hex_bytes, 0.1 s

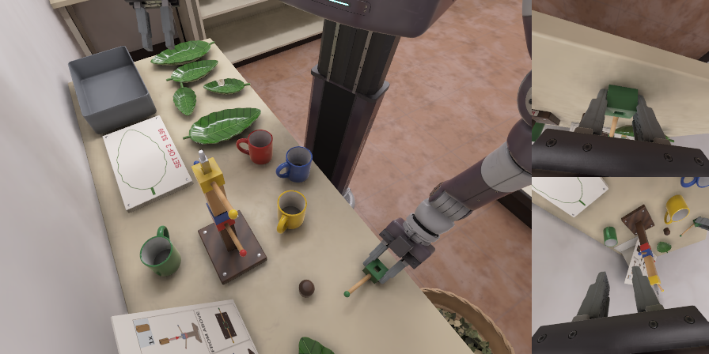R -228 326 561, 5 71 -70, 100 -1 7, 35. L 241 674 200, -49 80 -36, 58 -1 -81, 38. Base. Camera 694, -2 82 56, 100 2 0

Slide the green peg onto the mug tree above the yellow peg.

800800800800800800A198048058008098087F9B5F800800800
